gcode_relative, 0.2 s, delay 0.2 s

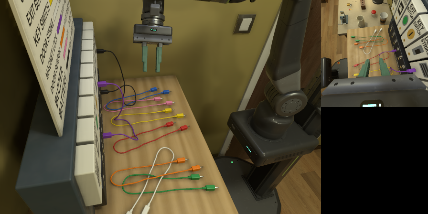R 581 -66 264, 15 56 -81, 98 -16 7, 28. Camera 746 486 643, -26 -69 -68, -96 29 7

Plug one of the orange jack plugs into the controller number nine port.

G91 G1 X-10.4 Y30.9 Z-21.8 A0.0 B0.6 C15.8 S27.6
